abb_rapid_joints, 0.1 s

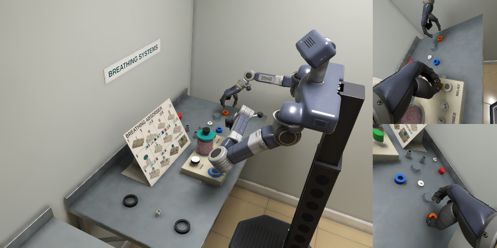R joints 80 70 -89 79 91 -56 -37, 505 -404 928, 0 1 -100, 87 49 0, 49, tips 15 15 124, 24 79 125, 7 79 125, -10 40 66, -22 39 59. L joints 16 53 -87 110 30 -72 39, 369 -99 948, 4 -4 -100, -64 76 -5, 0, tips 16 -39 124, 24 -54 125, 5 -54 125, -10 -42 56, -22 -42 51. Torso joints 628. Base. Camera 23 1275 1928, 35 -75 -56, -90 -44 3
T_ROB_R: MoveAbsJ [79.8,69.8,-89.1,79.4,91.3,-55.6,-36.7], vmax, fine, tool0;
T_ROB_R: g_MoveTo 48.6;
T_ROB_R: Set_thumb [15.0,15.3,124.1];
T_ROB_R: Set_index [23.8,79.1,125.5];
T_ROB_R: Set_middle [6.5,78.8,125.1];
T_ROB_R: Set_ring [-10.1,39.9,66.1];
T_ROB_R: Set_little [-21.5,39.3,59.2];
T_ROB_L: MoveAbsJ [16.3,53.4,-87.5,109.7,30.5,-72.0,39.3], vmax, fine, tool0;
T_ROB_L: g_MoveTo 0.3;
T_ROB_L: Set_thumb [15.6,-38.8,124.0];
T_ROB_L: Set_index [23.6,-54.4,125.0];
T_ROB_L: Set_middle [5.2,-53.7,125.4];
T_ROB_L: Set_ring [-10.3,-42.1,56.2];
T_ROB_L: Set_little [-21.9,-41.9,50.9];
Set_torso [628.2];
Set_base [0.0,0.0,0.0];

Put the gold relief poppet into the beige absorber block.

T_ROB_R: MoveAbsJ [79.8,69.8,-89.1,79.5,91.2,-55.6,-36.6], vmax, fine, tool0;
T_ROB_R: g_MoveTo 48.9;
T_ROB_R: Set_thumb [15.0,14.7,124.1];
T_ROB_R: Set_index [23.7,79.0,125.1];
T_ROB_R: Set_middle [6.5,78.8,125.5];
T_ROB_R: Set_ring [-10.2,40.5,65.7];
T_ROB_R: Set_little [-21.2,39.0,58.7];
T_ROB_L: MoveAbsJ [15.6,51.0,-89.9,106.7,27.0,-68.6,39.9], vmax, fine, tool0;
T_ROB_L: g_MoveTo 0.0;
T_ROB_L: Set_thumb [13.7,-51.8,119.0];
T_ROB_L: Set_index [22.2,-49.4,123.0];
T_ROB_L: Set_middle [5.2,-45.7,120.4];
T_ROB_L: Set_ring [-10.3,-43.1,55.2];
T_ROB_L: Set_little [-21.5,-41.8,51.1];
Set_base [-0.2,0.0,0.0];
